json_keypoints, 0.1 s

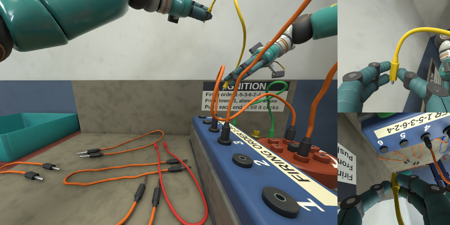R 582 -245 1088, 13 78 -61, -94 29 16, 7, tips 0 -12 146, 12 11 146, -12 12 147. L 637 -165 1304, 42 -90 3, -73 -36 -58, 8, tips 0 13 145, 12 -12 147, -12 -13 146. Base. Head -4 13. Camera 201 -7 1072, 97 -7 -23, -7 -100 0
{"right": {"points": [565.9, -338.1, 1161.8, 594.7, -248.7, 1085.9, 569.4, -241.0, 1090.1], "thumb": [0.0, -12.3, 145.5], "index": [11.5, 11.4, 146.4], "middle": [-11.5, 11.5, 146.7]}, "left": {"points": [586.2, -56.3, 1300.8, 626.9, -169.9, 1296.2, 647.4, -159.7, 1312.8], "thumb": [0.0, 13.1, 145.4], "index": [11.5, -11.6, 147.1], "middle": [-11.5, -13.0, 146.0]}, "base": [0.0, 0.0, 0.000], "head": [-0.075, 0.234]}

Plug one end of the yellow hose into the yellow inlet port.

{"right": {"points": [566.0, -337.8, 1161.6, 591.6, -247.5, 1086.2, 572.7, -241.7, 1089.4], "thumb": [0.0, -5.3, 144.5], "index": [11.5, 4.4, 145.4], "middle": [-11.5, 3.5, 144.7]}, "left": {"points": [586.1, -56.3, 1300.9, 629.8, -168.5, 1298.8, 644.4, -161.3, 1310.5], "thumb": [0.0, 2.7, 141.2], "index": [11.5, -4.3, 144.5], "middle": [-11.5, -2.3, 141.4]}, "base": [0.0, 0.1, 0.000]}
